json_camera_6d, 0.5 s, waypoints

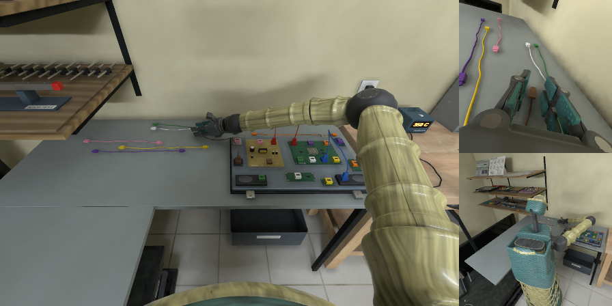R -157 -118 1007, -82 4 57, 43 -61 66, 30. Base. Head -12 42. Camera 1491, 0 -74 -67
{"arm": {"position": [-0.157, -0.118, 1.007], "rotation": [-0.378, -0.792, -0.479, 0.434, -0.609, 0.664], "gripper": 0.030}, "base": [0.000, 0.000, 0.000], "head": [-0.217, 0.739]}

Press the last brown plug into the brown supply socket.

{"arm": {"position": [-0.165, -0.111, 1.019], "rotation": [-0.381, -0.792, -0.478, 0.435, -0.609, 0.663], "gripper": 0.024}, "base": [0.000, 0.000, 0.000], "head": [-0.216, 0.739]}
